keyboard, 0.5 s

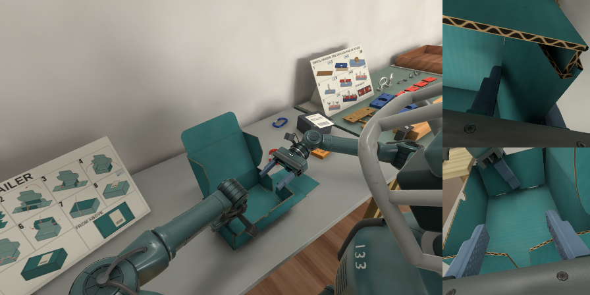R 115 547 546, -77 32 -55, -58 0 81, 67. L -55 600 423, -20 94 28, -83 -1 -56, 34. Base. Camera 633, -6 59 81, 100 10 0

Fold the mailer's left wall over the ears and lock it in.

L> a9 r5 s5 x22
